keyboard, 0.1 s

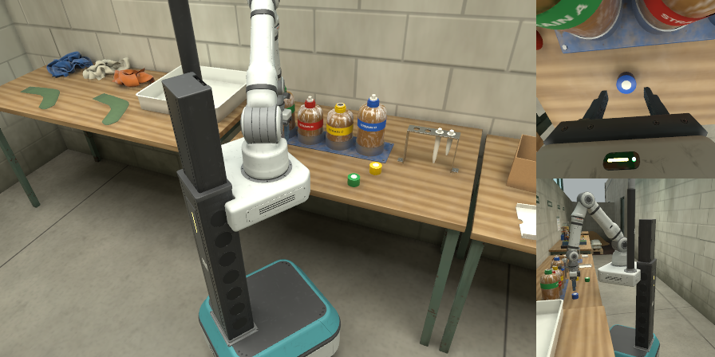R -25 881 1467, 1 100 1, 90 0 -44, 65. Base. Camera 966, -5 60 80, 100 8 0

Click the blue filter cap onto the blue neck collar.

> f2
